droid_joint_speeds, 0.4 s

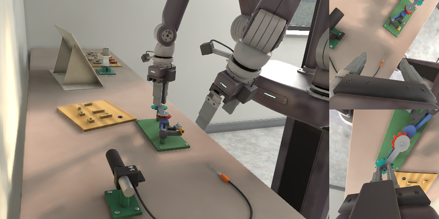R joints 7 11 44 108 1 17 -131, 355 -225 83, 1 0 -100, 84 55 1, 18. L joints 8 -1 37 116 48 36 68, 350 132 171, 8 -42 -90, -90 -43 13, 94. Torso joints 750. Base. Camera 718 709 419, -36 -87 -34, -93 35 7

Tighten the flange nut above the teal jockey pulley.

[0.00, 0.00, 0.00, 0.00, 0.00, 0.00, -0.03, 1.00, 0.00, 0.00, 0.00, 0.00, 0.00, 0.00, 0.00, 0.00, 0.000, 0.000, 0.000, 0.000]
